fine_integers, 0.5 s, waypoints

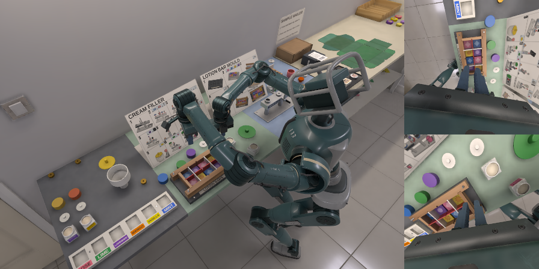R 433 65 154, 0 1 -100, -75 -66 -1, 13. L 500 250 309, -1 0 -100, 65 -76 0, 13. Base. Camera 174 832 1056, 29 -62 -73, -93 -37 -5
43292,6544,15360,-28543,12953,2,1293,50047,25034,30939,29448,10879,-127,1293,0,0,0

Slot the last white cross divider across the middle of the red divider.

42942,-11425,25158,-23661,20625,-21,1293,50063,25009,30945,29452,10882,-120,1293,2,3,0
